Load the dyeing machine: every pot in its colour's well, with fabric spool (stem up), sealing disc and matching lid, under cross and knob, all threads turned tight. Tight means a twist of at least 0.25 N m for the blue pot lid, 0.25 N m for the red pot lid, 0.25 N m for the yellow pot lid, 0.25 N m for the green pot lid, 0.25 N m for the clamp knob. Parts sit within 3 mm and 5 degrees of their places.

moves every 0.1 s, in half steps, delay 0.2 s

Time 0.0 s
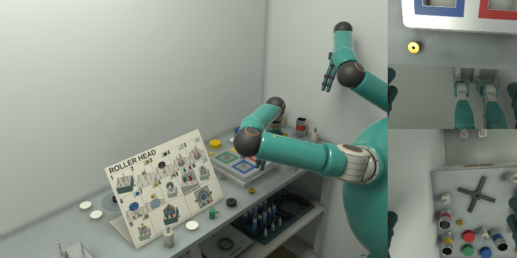C528 R651659650500600500425500434126t500425646i512574647m488574647e637624580 L572712580500600500575500566126t500575645i512426647m488426647e538653513

hold
R502490499e486520511 L500490500501500502500e500512503
R503470495501500502500e470544530 L500470500e500520500
R503458495503500503500e477534532 L500458500501500502500e506516498
R500462497e499500514 L500462500e512510498
R498482504499498498500e509488505 L502482499e511520501
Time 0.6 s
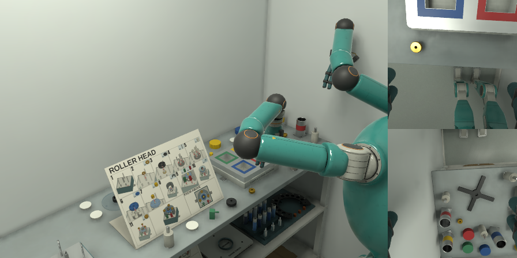C528 R652653649498600502425500434126t500425646i512574647m488574647e634630585 L572706581499600501575500566126t500575645i512426647m488426647e539656513

R495504507496498495500 L500504500496500498500e505532506
R495512507 Le501526507
R495508504 L498506501
hold
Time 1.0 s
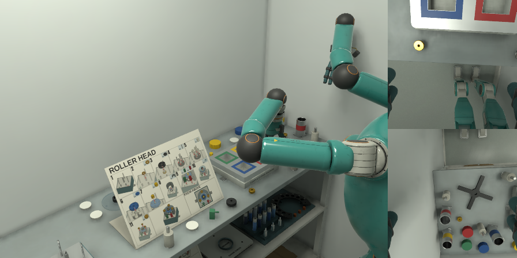C528 R651652650501600500426500433126t500425646i512574647m488574647e634629586 L572705580501600499575500566126t500575645i512426647m488426647e540661514

hold
E502501
E519505
L498500501 E548513
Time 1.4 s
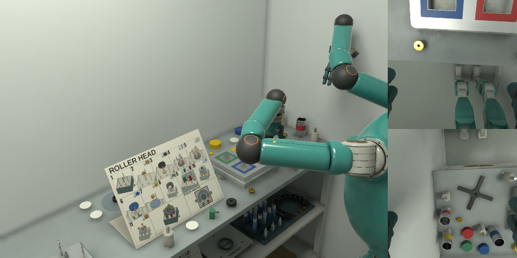C528 R651652650500600500425500433126t500425646i512574647m488574647e634629586 L572705580500600499575500566126t500575645i512426647m488426647e540661514

E582522
E605528
E611530
E596526
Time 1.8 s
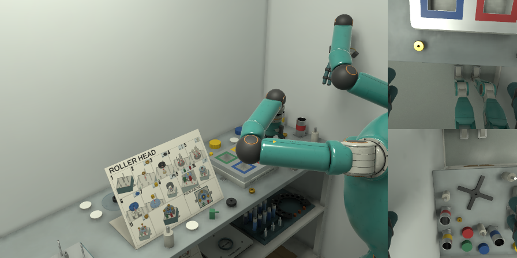C528 R651652650500600500425500433126t500425646i512574647m488574647e634629586 L572705580500600499575500566126t500575645i512426647m488426647e540661514

E564517
hold
hold
hold
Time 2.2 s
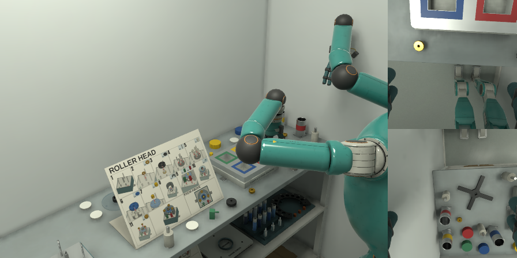C528 R651652650500600500425500433126t500425646i512574647m488574647e634629586 L572705580500600499575500566126t500575645i512426647m488426647e540661514

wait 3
E499500
E486500
E459500
E425500
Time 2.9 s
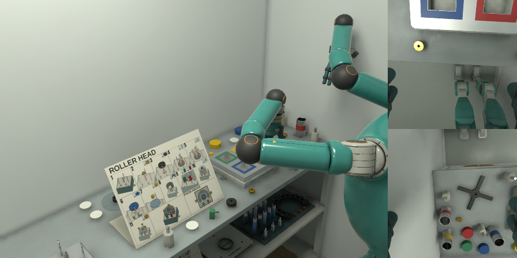C528 R651652650500600500425500433126t500425646i512574647m488574647e634629586 L572705580500600500575500566126t500575645i512426647m488426647e540661514

E395500
E378500
E377500
E393500
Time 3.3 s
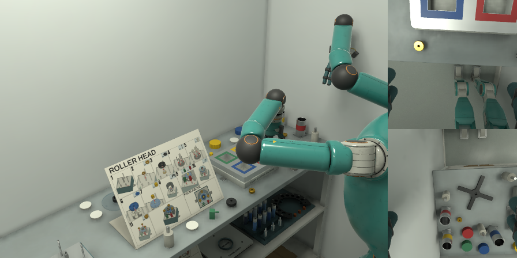C528 R651652650500600500425500433126t500425646i512574647m488574647e634629586 L572705580500600500575500566126t500575645i512426647m488426647e540661514

E425500
hold
hold
hold
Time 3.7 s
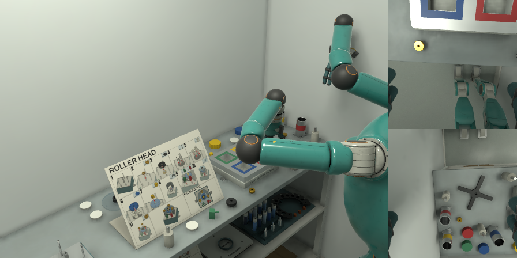C528 R651652650500600500425500433126t500425646i512574647m488574647e634629586 L572705581500600500575500566126t500575645i512426647m488426647e540661514

hold
hold
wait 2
L494492489500496500500
L486484477500494500500
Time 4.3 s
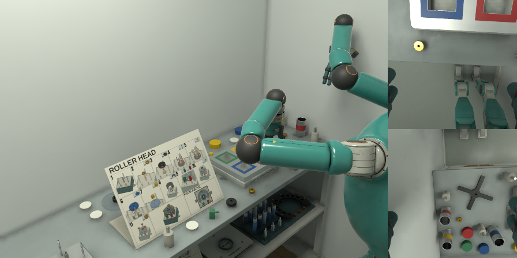C528 R651652650500600500425500433126t500425646i512574647m488574647e634629586 L572705580500600500575500566126t500575645i512426647m488426647e540661514

L473472458501488498500
L465464443500484500500
L461458436502482501500
L464460439500484500500
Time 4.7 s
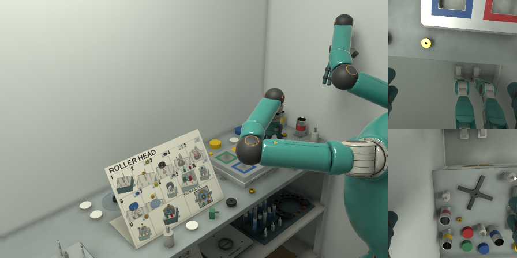C528 R651652650500600500425500433126t500425646i512574647m488574647e635629586 L568700574501600500570499571126t500575645i512426647m488426647e540657504

L470468452500488500500
L481480470500492500500
L492490485
L498498496497498500500
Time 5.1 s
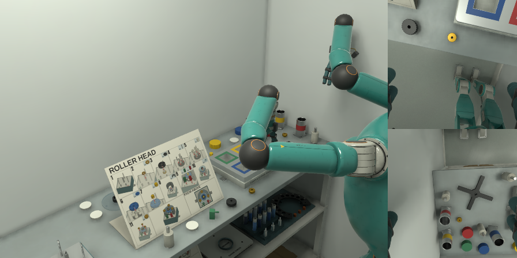C528 R651652650500600500425500433126t500425646i512574647m488574647e635629586 L560692562500600501562499578126t500575645i512426647m488426647e541652491

hold
L499500502500500500500
hold
hold
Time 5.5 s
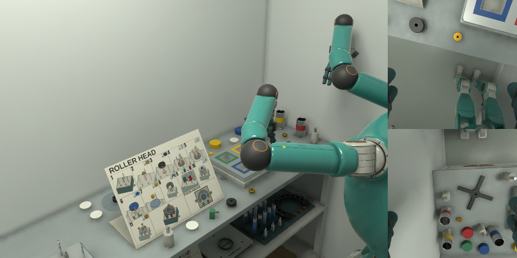C528 R651652650500600500425500433126t500425646i512574647m488574647e634629586 L560692561500600500561500579126t500575645i512426647m488426647e541652490

B502502502
B505506505
B508511508
L496502499 B512516511
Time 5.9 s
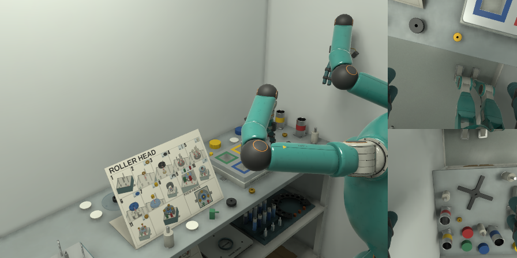C528 R650652650500600500426500433126t500425646i512574647m488574647e633629586 L559692561500600501561500579126t500575645i512426647m488426647e540652489

B515520515
B518524518
B520528520
B522531522
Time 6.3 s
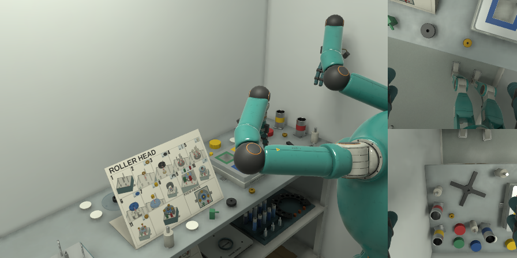C528 R636652648500600500428500430126t500425646i512574647m488574647e620629583 L549692556500600500558500581126t500575645i512426647m488426647e532652483

B524533524
B526535526
B526536527
B527537528
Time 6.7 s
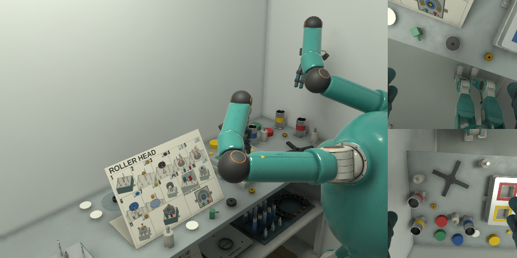C528 R611652644500600500433500425126t500425646i512574647m488574647e599629577 L531692545500600501552499585126t500575645i512426647m488426647e518652471

B528538528
B528538528
B527537527
B526536526
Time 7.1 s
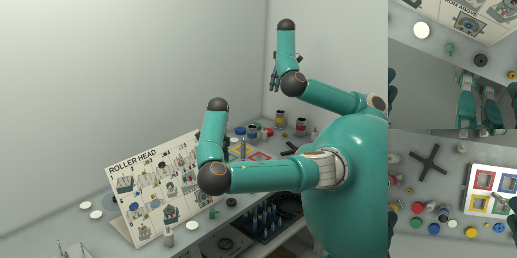C528 R582652636500600500440500420126t500425646i512574647m488574647e576629569 L510692531500600501545499589126t500575645i512426647m488426647e504652456

B524534525
B523532524
B521528521
B518525518
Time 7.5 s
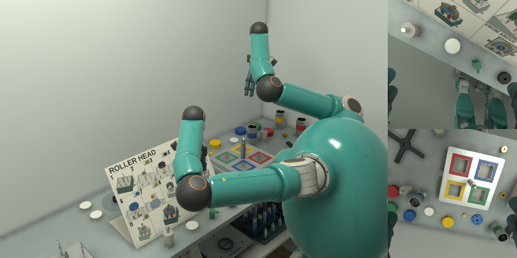C528 R555652627500600500446500416126t500425646i512574647m488574647e555629559 L492692516500600501538499593126t500575645i512426647m488426647e492652441

B516521516
B513517513
B510513510
B506508506
